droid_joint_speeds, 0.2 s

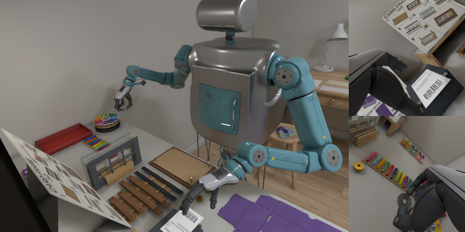R joints -32 38 59 124 66 -79 -11, 276 -522 968, 0 0 -100, 100 -5 0, 14, tips 17 26 107, 18 66 108, 7 45 65. L joints 7 32 -17 125 11 -50 23, 496 198 948, 46 -12 -88, -85 23 -48, 96, tips 15 12 123, 21 -106 124, 4 -106 125. Torso joints 344. Base. Camera 849 511 1496, -60 -66 -46, -71 70 -8

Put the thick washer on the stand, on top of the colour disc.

[0.33, 0.26, -0.15, -0.49, -0.84, 0.00, 1.09, 1.00, 0.000, 0.000, 0.000, 0.000, 0.000, 0.000, 0.000, 0.000, 0.000, 0.00, 0.00, 0.00, 0.00, 0.00, 0.00, 0.00, 0.00, 0.000, 0.000, 0.000, 0.000, 0.000, 0.000, 0.000, 0.000, 0.000, 0.000, 0.000, 0.000, 0.00]
